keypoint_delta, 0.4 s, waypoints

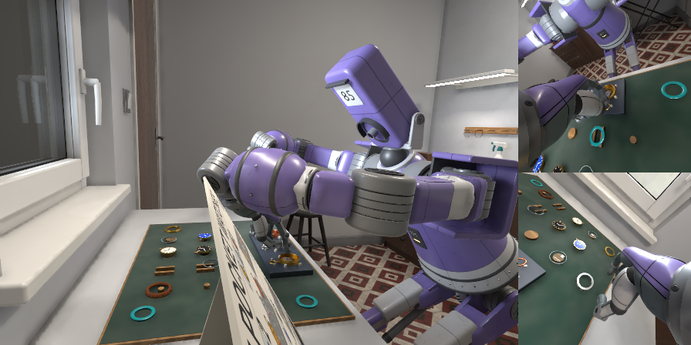R -73 253 964, 0 100 0, -92 0 -38, 28, tips 16 17 107, 16 77 108, 6 44 74, -10 40 66. L 17 281 632, 0 100 0, -76 0 -64, 0, tips 32 -78 95, 29 -110 121, 5 -40 64, -10 -38 58. Base. Camera 1114, 0 15 99, 100 -3 0

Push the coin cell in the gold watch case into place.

R500500499504500502496500499t500500501i500500500m500500500r500500500 L501506500t501500501i500500500m500500500r500500500 B500500500
